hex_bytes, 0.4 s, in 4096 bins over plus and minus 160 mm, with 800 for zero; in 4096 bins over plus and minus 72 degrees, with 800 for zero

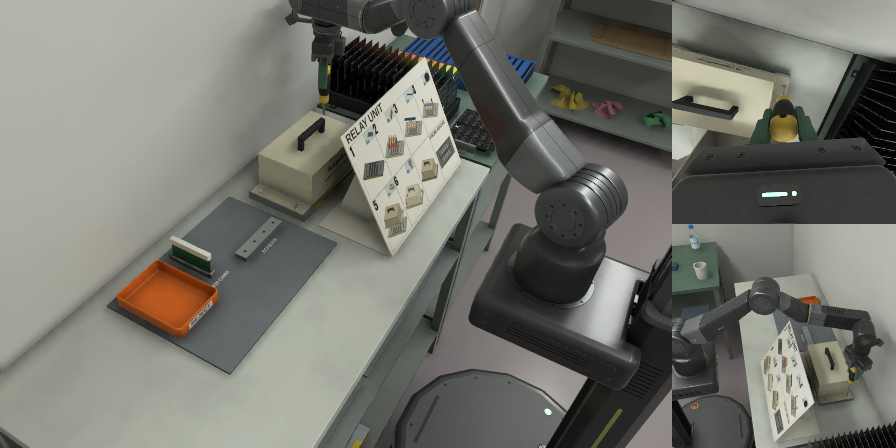R 10 735 1334, 0 100 0, 20 0 98, 31. Base. Camera 934, 4 68 74, 100 -5 0

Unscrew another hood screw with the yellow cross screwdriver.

7FE8127FE7FB805CFCCCB800800800
